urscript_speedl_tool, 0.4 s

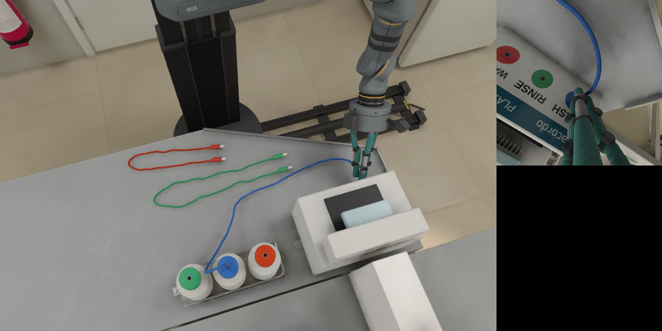R 300 960 374, 1 75 -66, -1 66 75, 10. Base. Camera 1023, -1 92 38, 100 1 0

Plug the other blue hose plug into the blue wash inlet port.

speedl(in_tool([0.015, 0.047, -0.043, -0.08, 0.05, -0.02]), a=5)
rq_move(255)
set_base([0.000, 0.000, -0.005])
